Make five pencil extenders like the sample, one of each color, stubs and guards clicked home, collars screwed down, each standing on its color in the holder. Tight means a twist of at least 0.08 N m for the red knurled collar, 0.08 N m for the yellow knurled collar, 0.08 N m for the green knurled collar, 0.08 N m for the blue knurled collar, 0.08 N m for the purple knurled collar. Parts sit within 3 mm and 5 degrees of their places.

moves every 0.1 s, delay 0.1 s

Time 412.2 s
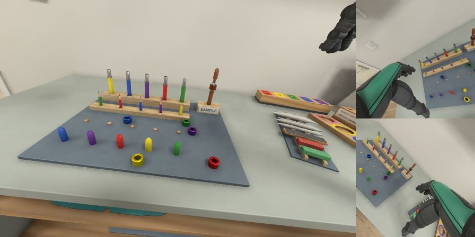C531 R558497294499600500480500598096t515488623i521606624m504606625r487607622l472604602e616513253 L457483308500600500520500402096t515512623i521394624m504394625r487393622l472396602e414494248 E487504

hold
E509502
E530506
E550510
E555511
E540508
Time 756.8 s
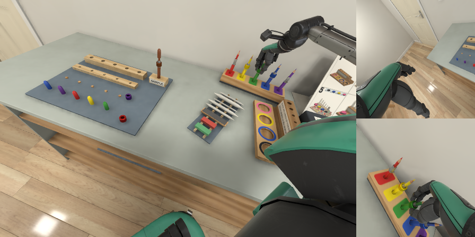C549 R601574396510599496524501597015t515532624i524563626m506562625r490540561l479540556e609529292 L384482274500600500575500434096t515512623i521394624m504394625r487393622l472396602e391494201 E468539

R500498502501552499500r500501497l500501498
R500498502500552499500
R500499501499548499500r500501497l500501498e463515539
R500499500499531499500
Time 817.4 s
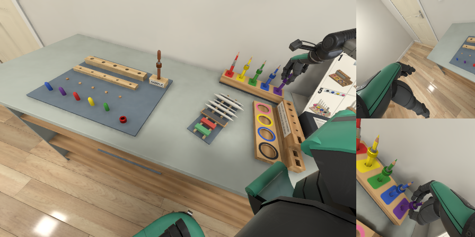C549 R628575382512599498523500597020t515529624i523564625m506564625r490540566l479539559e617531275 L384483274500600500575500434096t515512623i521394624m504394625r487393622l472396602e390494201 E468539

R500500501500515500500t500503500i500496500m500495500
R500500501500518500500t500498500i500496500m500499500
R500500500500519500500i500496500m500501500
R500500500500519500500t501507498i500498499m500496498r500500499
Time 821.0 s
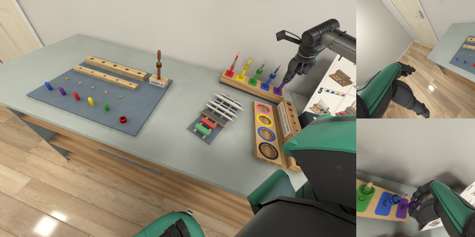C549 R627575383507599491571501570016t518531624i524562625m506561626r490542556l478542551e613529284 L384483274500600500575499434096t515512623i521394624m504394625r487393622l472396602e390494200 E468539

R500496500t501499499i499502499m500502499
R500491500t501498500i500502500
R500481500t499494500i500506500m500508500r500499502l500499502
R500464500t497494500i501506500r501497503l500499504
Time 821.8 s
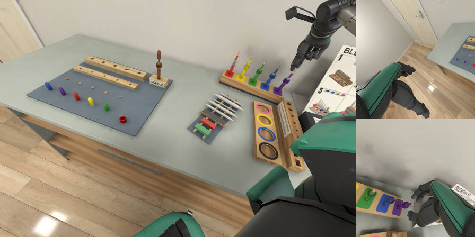C549 R618558380508599492566500575031t516524624i524570625m506570625r490540562l479540557e614529283 L384483274500600500575499434096t515512623i521394624m504394625r487393622l472396602e390494200 E468539

R447499482500489500500r500500502
R446502481499489501500r500500502
R445502481499489501500r500500502l500500501
R445503482499489501500r500500502
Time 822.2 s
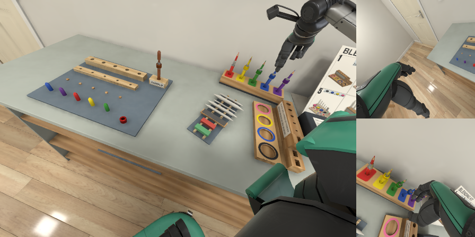C549 R596557372510599494553500585032t515524624i524570625m507570625r490540565l479539559e615529279 L384483274500600500575499434096t515512623i521394624m504394625r487393622l472396602e390494200 E468539

R445504482499488501500
R445504481499488500500
R446504481499489500500
R446504482499489501500e494505514
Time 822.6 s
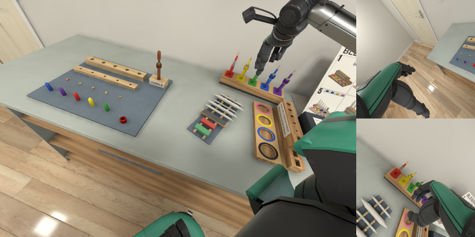C549 R573559365512599496538500592032t515524624i524570625m507570625r490540566l479539560e614529281 L384483274500600500575499434096t515512623i521394624m504394625r487393622l472396602e390494200 E468539

R445505482499489501500
R446505482500488500500
R447505482500488500500
R447506482499489501500
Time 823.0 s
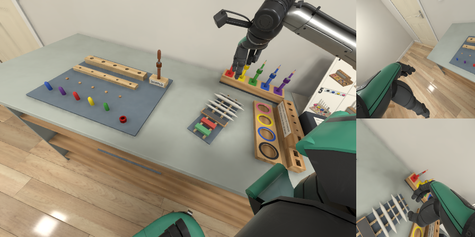C549 R550560357512599498522499598032t515524624i524570625m507570625r490540566l479539560e611530289 L384482274500600500575499434096t515512623i521394624m504394625r487393622l472396602e390494200 E468539

R446506482499489501500
R446506482500489500500
R447507482500489500500
R447508482500489500500
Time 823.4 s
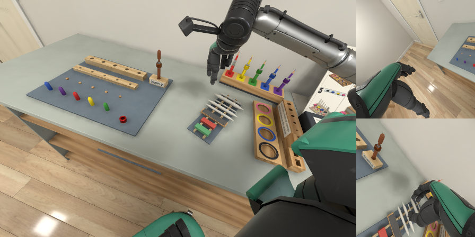C549 R528563350513599499507500600032t515524624i524570625m507570625r490540566l479539560e601532302 L384483274500600500575500434096t515512623i521394624m504394625r487393622l472396602e390494200 E468539

R447508482500488500500e468505530
R448509482500489500500e467502528
R448510482500489501500e463504526
R448511482500489501500e461508524
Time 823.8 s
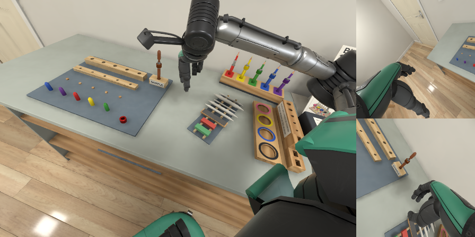C549 R505567342513599502490500600032t515524624i524570625m507570625r490540566l479539560e587534314 L384483274500600500575500434096t515512623i521394624m504394625r487393622l472396602e390494200 E468539

R448512482499488500500e458508522
R448513483500488500500e456508519
R448515483500489500500e456509516
R450518483500489501500e456509511
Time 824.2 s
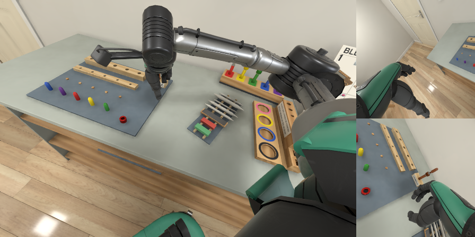C549 R483573335513599503474501596032t515524624i524570625m507570625r490540566l479539560e568538323 L384483274500600500575499434096t515512623i521394624m504394625r487393622l472396602e390494200 E468539

R451521483500489501500e460510508
R454526484500489501500e462512505
R461530486500489500500e469513502
R474530490500488500500
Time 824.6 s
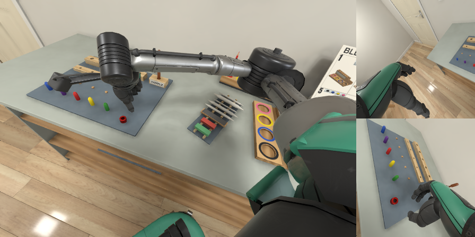C549 R464583328513599505459501591032t515524624i524570625m507570625r490540566l479539560e552542325 L384483274500600500575499434096t515512623i521394624m504394625r487393622l472396602e391494201 E468539

R486524495500489501500
R496514498
hold
hold
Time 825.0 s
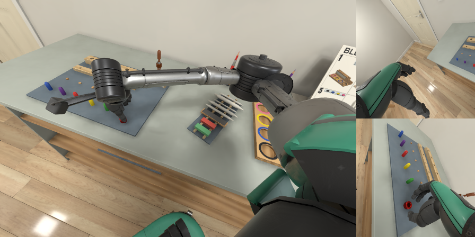C549 R460590327512599506450501587032t515524624i524570625m507570625r490540566l479539560e550545325 L384483274500600500575500434096t515512623i521394624m504394625r487393622l472396602e390494200 E468539

hold
R499510501500500501500
R498518503
R499517502500500501500
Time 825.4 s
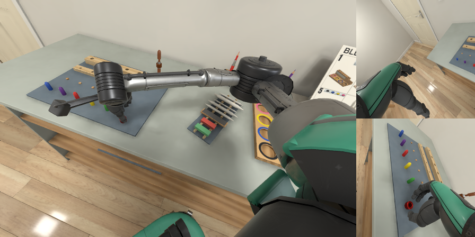C549 R460594328511599506450500587032t515524624i524570625m507570625r490540566l479539560e551547324 L384483274500600500575499434096t515512623i521394624m504394625r487393622l472396602e390494200 E468539

R500510501
R500505500
hold
hold
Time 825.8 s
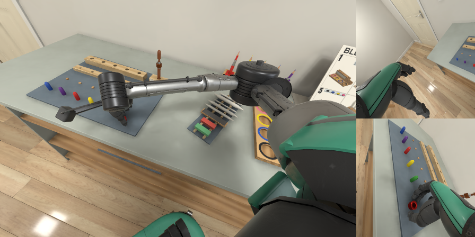C549 R460597328510599506450500587032t515524624i524570625m507570625r490540566l479539560e551548324 L384483274500600500575499434096t515512623i521394624m504394625r487393622l472396602e390494200 E468539

hold
Rt500504500i500496500m500495500
hold
Rm500495500
Rt500503500i500496500m500495500
Rm500495500
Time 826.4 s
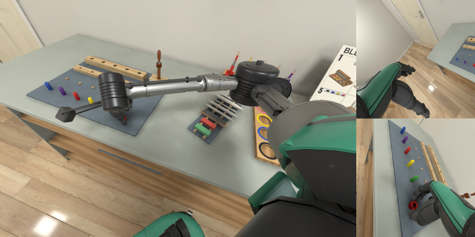C549 R460597328510599506450500587023t516527624i524566625m507565625r490540566l479539560e551548324 L384483274500600500575499434096t515512623i521394624m504394625r487393622l472396602e390494200 E468539

Rt499503500i500496500m500495500
Rt499503500i500496500m500495500
Rt500499500i500496500m499500500
Ri500496500
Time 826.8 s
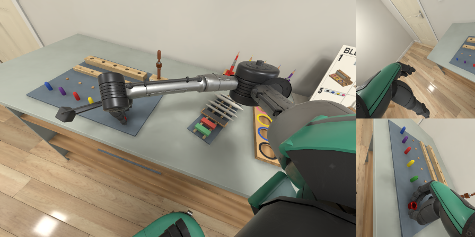C549 R460597328510599506450500587018t515529624i524561625m507560626r490540566l479539560e551548324 L384483274500600500575499434096t515512623i521394624m504394625r487393622l472396602e390494200 E468539

Rt500504499i499500500m500497499
Rt501510498i499499499m500495498r500501498l500500498
Rt501508499i499500500m500496499r500500497
Ri500498499l501500497
